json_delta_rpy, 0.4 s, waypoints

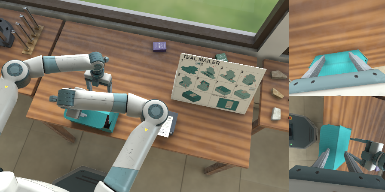R 504 0 207, 21 0 -98, 98 0 21, 63. L 635 1 74, -24 0 -97, 0 -100 0, 100. Base. Camera 198 -385 1368, 35 11 -93, 29 -96 0

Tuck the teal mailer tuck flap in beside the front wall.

{"right": {"position": {"x": -2.7, "y": 0.1, "z": -27.9}, "rotation": {"roll": -0.2, "pitch": -0.2, "yaw": 0.4}, "grip": 0.45}, "left": {"position": {"x": -4.0, "y": -0.4, "z": -3.0}}, "base": {"forward": -0.1, "left": 0.0, "turn_left": 0.0}}
